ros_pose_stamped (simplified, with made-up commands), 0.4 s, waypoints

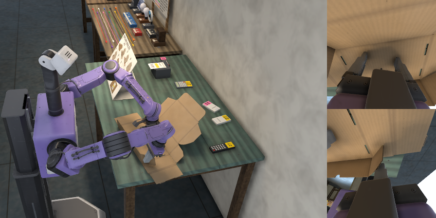R 447 -136 62, -34 9 -93, 20 -97 -17, 0. L 508 53 15, 1 0 -100, -9 -100 0, 80. Base. Camera 177 -1279 1229, 23 78 -59, 97 -23 7
right_pose: {position: {x: 0.4471, y: -0.1360, z: 0.0623}, orientation: {x: -0.977, y: -0.113, z: 0.168, w: 0.068}}
right_gripper: {position: 0.0000}
left_pose: {position: {x: 0.5075, y: 0.0528, z: 0.0148}, orientation: {x: 0.999, y: -0.043, z: 0.003, w: 0.000}}
left_gripper: {position: 0.0798}
base: {forward: 0.0000, left: 0.0000, turn_left: 0.000}

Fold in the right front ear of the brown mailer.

right_pose: {position: {x: 0.4673, y: -0.0785, z: 0.0542}, orientation: {x: -0.980, y: -0.114, z: 0.098, w: 0.127}}
right_gripper: {position: 0.0002}
left_pose: {position: {x: 0.5071, y: 0.0543, z: 0.0019}, orientation: {x: 0.999, y: -0.045, z: -0.001, w: -0.001}}
left_gripper: {position: 0.0801}
